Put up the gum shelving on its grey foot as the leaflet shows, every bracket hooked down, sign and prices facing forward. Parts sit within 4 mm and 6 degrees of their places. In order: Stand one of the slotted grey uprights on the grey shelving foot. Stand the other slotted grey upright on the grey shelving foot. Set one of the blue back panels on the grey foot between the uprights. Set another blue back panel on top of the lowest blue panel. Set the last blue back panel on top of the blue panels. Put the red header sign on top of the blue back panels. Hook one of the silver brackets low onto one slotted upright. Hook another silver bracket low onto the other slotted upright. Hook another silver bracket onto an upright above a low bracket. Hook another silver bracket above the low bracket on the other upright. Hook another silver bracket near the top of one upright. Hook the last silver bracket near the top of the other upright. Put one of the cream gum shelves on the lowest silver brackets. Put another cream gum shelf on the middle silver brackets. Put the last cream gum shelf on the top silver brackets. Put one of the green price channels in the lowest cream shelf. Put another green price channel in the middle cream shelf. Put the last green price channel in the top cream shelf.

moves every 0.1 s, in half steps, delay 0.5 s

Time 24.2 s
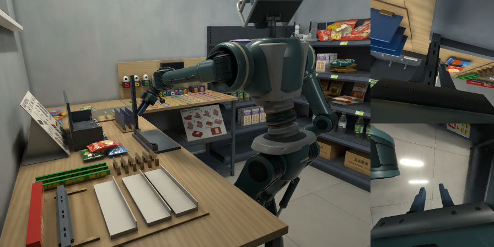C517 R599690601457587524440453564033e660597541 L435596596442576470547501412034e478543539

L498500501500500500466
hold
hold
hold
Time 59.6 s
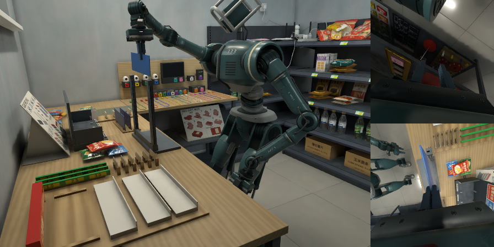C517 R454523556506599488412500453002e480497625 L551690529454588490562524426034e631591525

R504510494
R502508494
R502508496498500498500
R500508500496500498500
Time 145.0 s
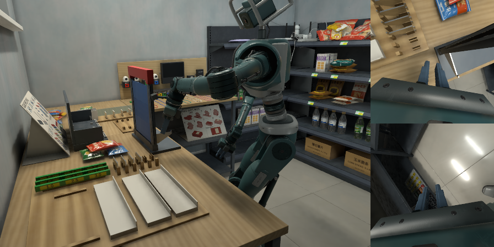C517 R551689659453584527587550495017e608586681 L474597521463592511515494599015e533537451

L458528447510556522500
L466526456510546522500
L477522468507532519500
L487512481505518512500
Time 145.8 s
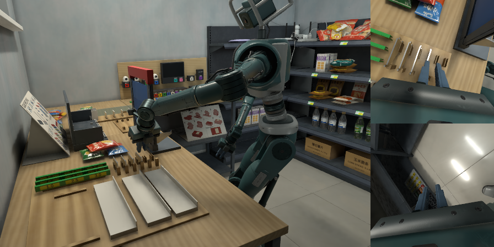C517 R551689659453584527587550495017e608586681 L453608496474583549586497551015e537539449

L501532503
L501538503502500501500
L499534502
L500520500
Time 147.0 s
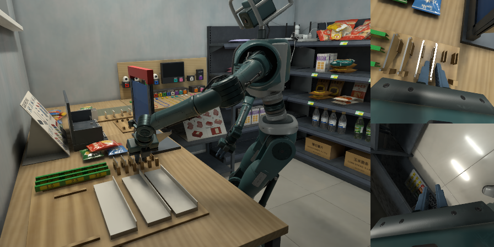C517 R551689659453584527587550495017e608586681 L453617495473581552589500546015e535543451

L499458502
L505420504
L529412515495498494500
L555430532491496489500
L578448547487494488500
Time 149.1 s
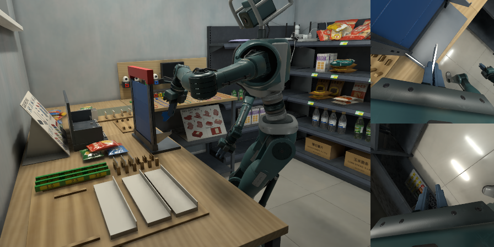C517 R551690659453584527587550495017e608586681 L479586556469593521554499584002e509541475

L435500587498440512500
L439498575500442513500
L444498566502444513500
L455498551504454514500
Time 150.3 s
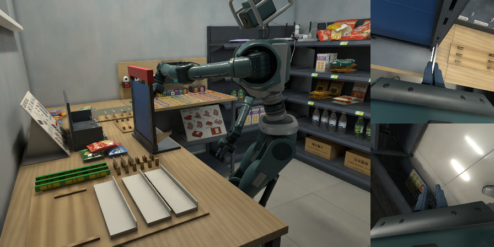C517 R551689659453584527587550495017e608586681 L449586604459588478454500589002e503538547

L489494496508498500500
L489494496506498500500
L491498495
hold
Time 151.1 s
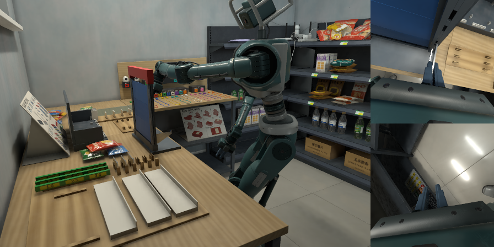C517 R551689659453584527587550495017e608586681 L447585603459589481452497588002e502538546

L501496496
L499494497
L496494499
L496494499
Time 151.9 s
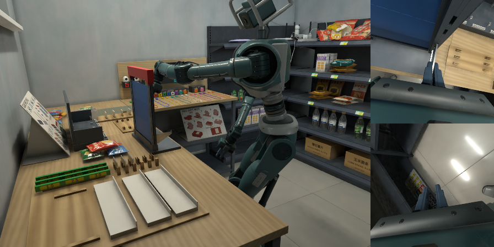C517 R551689659453584527587550495017e608586681 L446584602459589481452497588002e501538544

L497508501493500510500
L498508499493500508500
L498506499494500505500
L500504500
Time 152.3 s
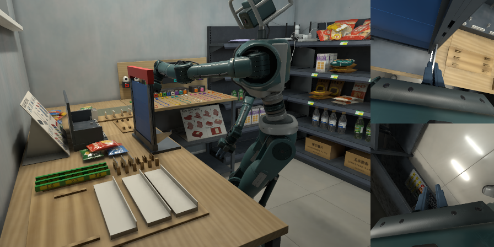C517 R551689659453584527587550495017e608586681 L445583602458588480452497588002e502537545

hold
hold
hold
L496500499
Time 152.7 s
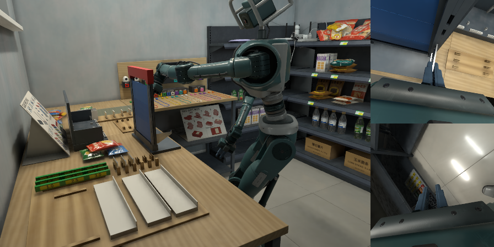C517 R551689659453584527587550495017e608586681 L445585602453585476452498588002e502538547

L493500496499500502500
hold
L498502499
L500504500
L500506500
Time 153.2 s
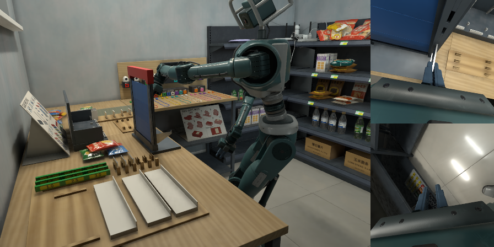C517 R551689659453584527587550495017e608586681 L445585602452584475452499588002e502538547

L500506500499500502500
hold
L500502500
L500502500499500502500
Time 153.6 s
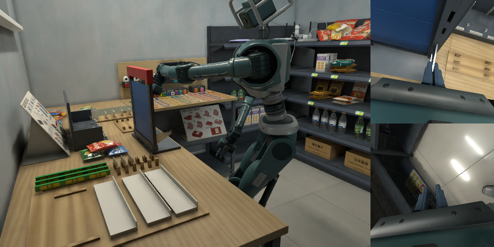C517 R551689659453584527587550495017e608586681 L444586601451584475452499588002e502538547

hold
hold
hold
hold
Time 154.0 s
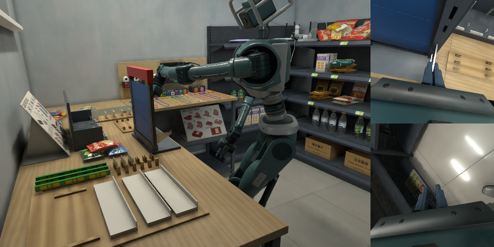C517 R551689659453584527587550495017e608586681 L444587601451583474452499588002e502539547

hold
L498498499
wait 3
L500502500
L502504501497500501500
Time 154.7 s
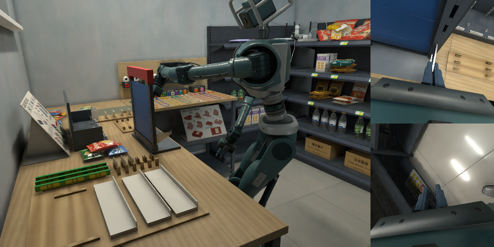C517 R551689659453584527587550495017e608586681 L444587601450583474452499588002e503539547

L503506503
L501506503499500502500
L502506501
hold
L500504500
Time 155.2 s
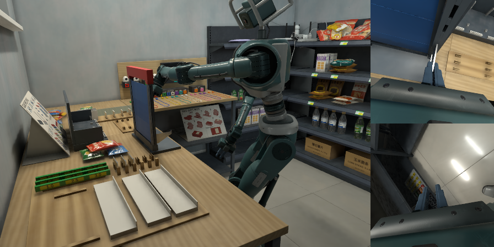C517 R551689659453584527587550495017e608586681 L444587601450582474452499588002e503539547

hold
L500504500501500498513
hold
hold
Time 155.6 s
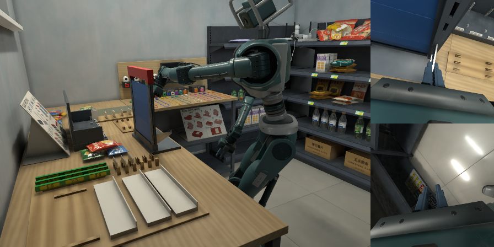C517 R551689659453584527587550495017e608586681 L445587602448581473452499588002e503539548

hold
hold
hold
L511482505
L523462513
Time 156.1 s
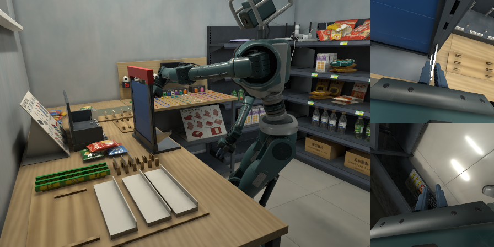C517 R551689659453584527587550495017e608586681 L444588602449582473452499588015e503540548

L529452515
L532456512501502498500
L539460495502514492500
L548470473503528484500
L551492445506540481500
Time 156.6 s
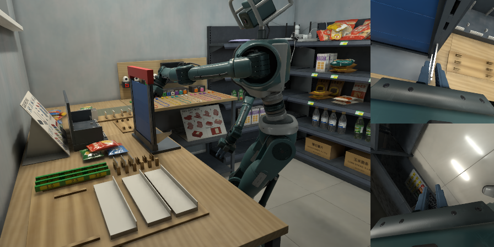C517 R551689659453584527587550495017e608586681 L445587602449582473452499588015e503539547

L554516427508548480500
L558530413512554483500
L563536404513556485500
L566540401512554489500
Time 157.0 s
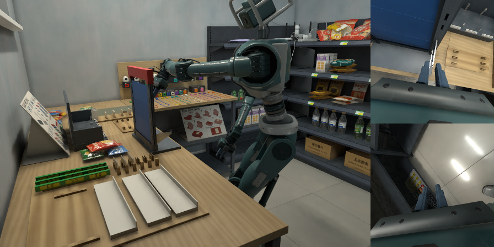C517 R551690659453584527587550495017e608586681 L454576603450584478459499591015e499535540

L566540401511552493500
L565540399509550497500
L564540396509548499500
L560540395506546502500
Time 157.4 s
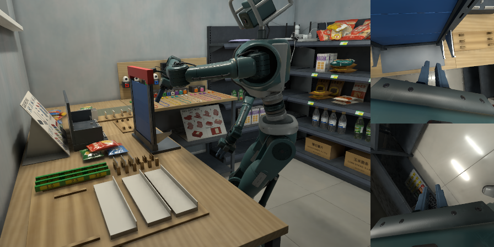C517 R551689659453584527587550495017e608586681 L464578590456590498489497599015e496538516

L554538393503542505500
L539536388498538506500
L519534384496534507500
L487532385494530505500
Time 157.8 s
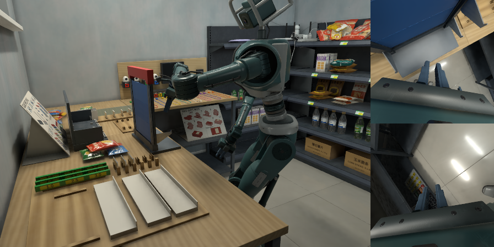C517 R551689659453584527587550495017e608586681 L477586568463591521527489596015e505544482

L457528388492526504500
L433526398495524503500
L418526406495524503500
L412524412499524504500
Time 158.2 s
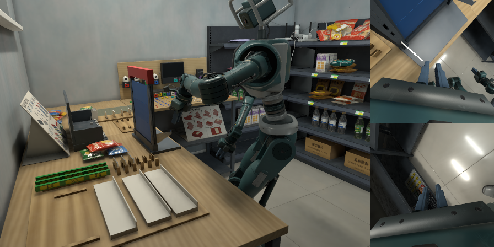C517 R551689659453584527587550495017e608586681 L488594545468589533556489582015e528542455

L408522417503524505500
L408522419506524508500e467514517
L407522421507522511500e462516522
L418518428508520515500
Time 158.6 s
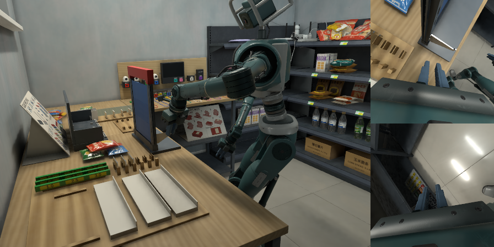C517 R551689659453584527587550495017e608586681 L478601519473589536573494568015e543536446

L434516442510516516500
L459510462507508511500
hold
hold
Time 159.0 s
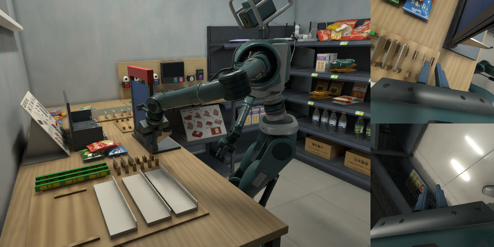C517 R551689659453584527587550495017e608586681 L458606501476587543584496555015e536539449

hold
L498516499
L498532499500502500500
L500538500502502501500
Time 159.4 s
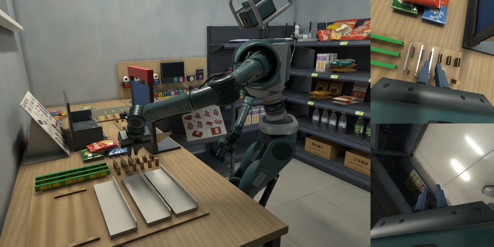C517 R551689659453584527587550495017e608586681 L446609491474582551588499547015e532543452

L501534503
L500520500
L500508500
hold
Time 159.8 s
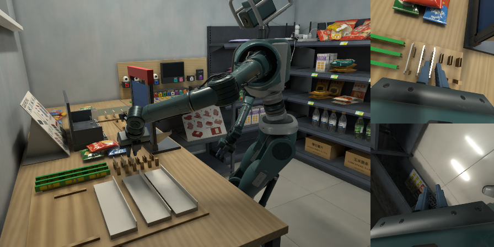C517 R551689659453584527587550495017e608586681 L446611491473582551588500547015e531544453

L499500502500500500485
L500500500
hold
hold
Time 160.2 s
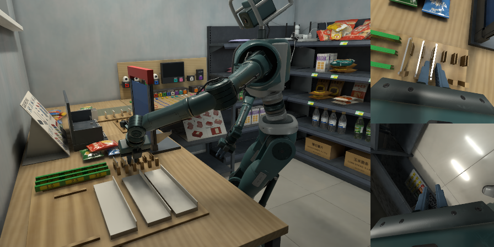C517 R551689659453584527587550495017e608586681 L446617491473581552589500546015e531546454

hold
hold
hold
hold
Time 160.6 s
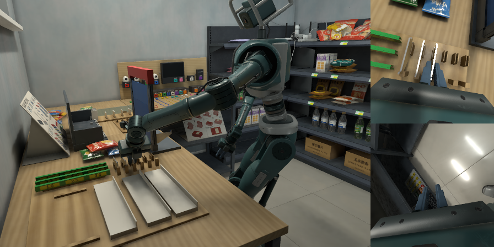C517 R551689659453584527587550495017e608586681 L446617491473581552589500546003e531546454

L500458500
L501420503500498500500
L512418510496490492500
L525440522493480483500
L537462535487466475500
L549474545484456472500
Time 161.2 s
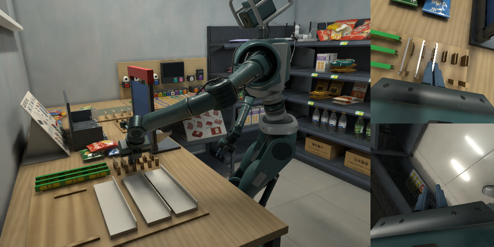C517 R551689659453584527587550495017e608586681 L446614491473581552589500546002e531545453

L556482549486450472500
L558484549486446477500
L562486549485444481500
L566486550486442483500
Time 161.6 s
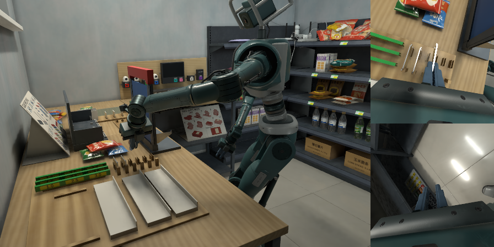C517 R551689659453584527587550495017e608586681 L449600494475586545583495556002e534539450

L569484553489442488500
L571484554488442490500
L573484556489440495500e469498518
L571484562488440498500
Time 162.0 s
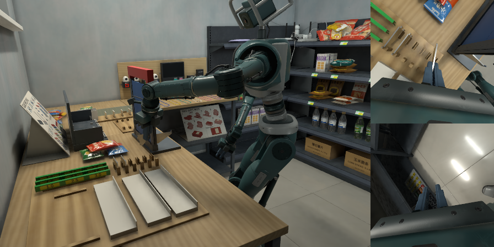C517 R551689659453584527587550495017e608586681 L462596505478594526555490583002e536536449

L561482567488442505500
L545480572488444511500
L513478579491450522500
L481478582492456531500
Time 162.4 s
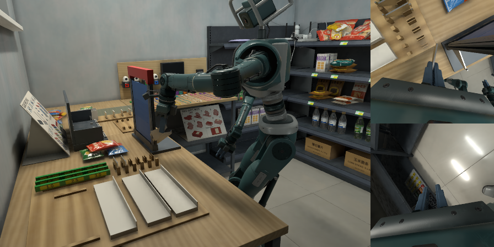C517 R551689659453584527587550495017e608586681 L479593517479598505510497599002e532535451

L467482567493468529500
L467486546495478524500e454490567
L480492523498490514500e477482533
Le493490508
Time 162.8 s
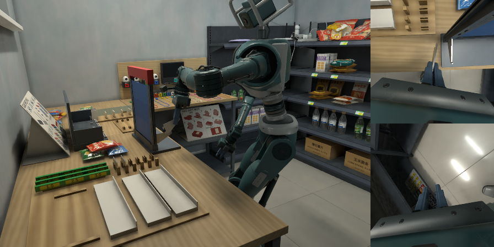C517 R551689659453584527587550495017e608586681 L488589533471595488470503595002e516538465

hold
hold
L483492493504498499500
L470488489509498499500
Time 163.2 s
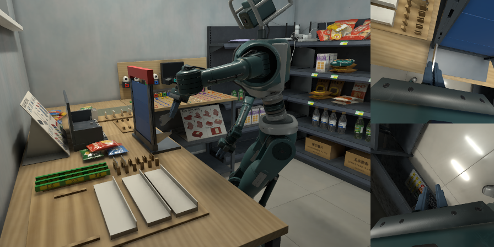C517 R551689659453584527587550495017e608586681 L482586543459588478454500589002e506539479

L474492488
L487498494504500501500
L496500499
L499500497
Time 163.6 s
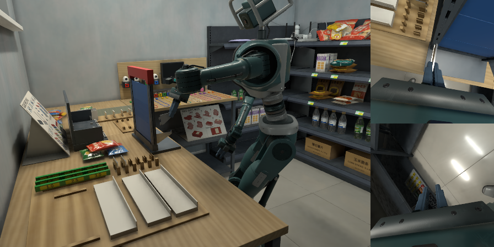C517 R551689659453584527587550495017e608586681 L481585543458588479453499588002e506537479

L499500496
L501498496
L501498496
L499496496
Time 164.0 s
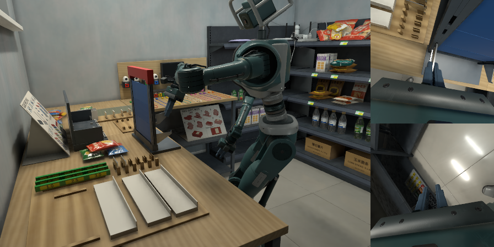C517 R551689659453584527587550495017e608586681 L477584541459589482453496588002e507537476

L499494497
L499494497
L498494499
L496496499
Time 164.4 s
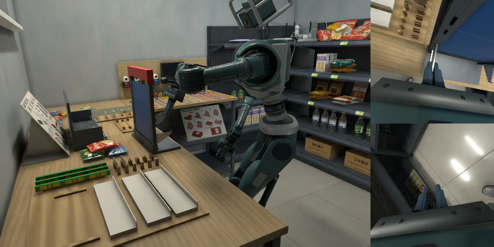C517 R551689659453584527587550495017e608586681 L477584541459589482453496588002e508536475

L496498499497500503500
L498502499493500508500
L498506499493500510500
L498508499493500510500
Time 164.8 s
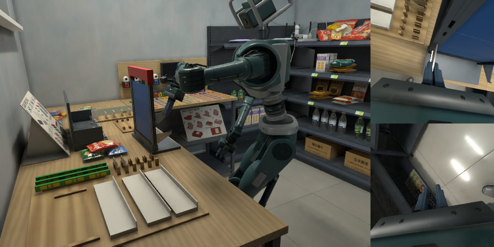C517 R551689659453584527587550495017e608586681 L477583540459589482453496588002e508536475

L498508499493500508500
L500506500494500505500
hold
hold
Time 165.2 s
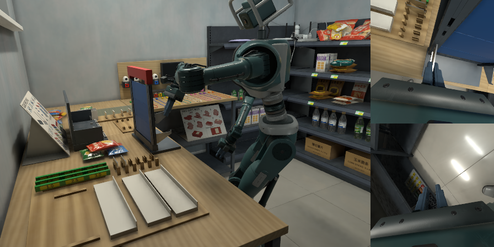C517 R551689659453584527587550495017e608586681 L476583540455587479453497588002e507536476

L500500500
hold
hold
L496500499499500502500
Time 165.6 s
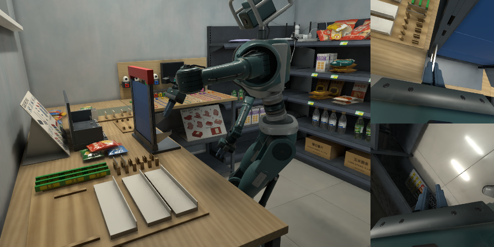C517 R551689659453584527587550495017e608586681 L476584540451584476453498588002e506537478

L495502496
L495502496
L498502499
L498504499
L498506499497500501500
hold
L500504500
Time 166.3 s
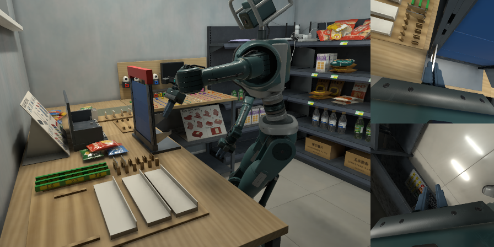C517 R551689659453584527587550495017e608586681 L476585540451584476453498588002e506537478

L500504500499500502500
hold
hold
L500500500
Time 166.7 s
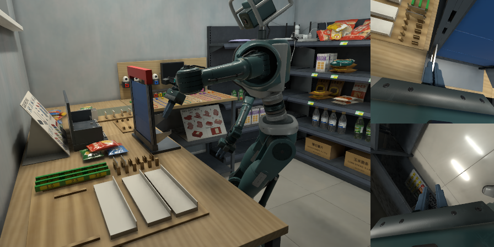C517 R551689659453584527587550495017e608586681 L475585540450583475453499588002e506538478

hold
hold
L502502501
L502504501499500502500
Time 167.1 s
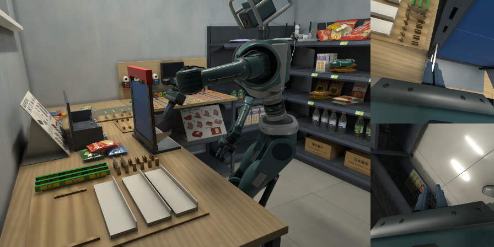C517 R551689659453584527587550495017e608586681 L475586540450583475453499588002e506538478

L504506501
L504506501
L502506501
L500504500
hold
L500504500
L500504500501500498513
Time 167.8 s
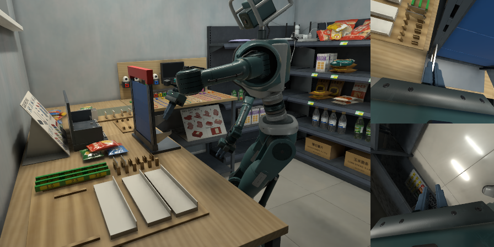C517 R551689659453584527587550495017e608586681 L476587540448582474453498588002e506538479

hold
hold
hold
hold
hold
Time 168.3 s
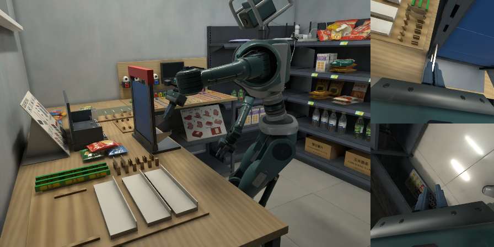C517 R551689659453584527587550495017e608586681 L476587540448582474453498588002e506539479

L513482506e494476505
L524462512e490460512
L529452515e488454517
Re498500499 L526456512e492454512
L518458495504510493500e512462481
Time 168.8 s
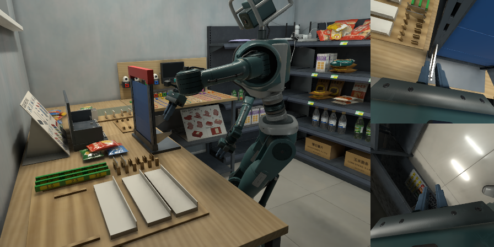C517 R551689659453584527587550495017e608586681 L476587540449582474453498588015e506539479

L512464476510522486500
L496484446512536481500
L482506423511546478500
L472524416507552477500
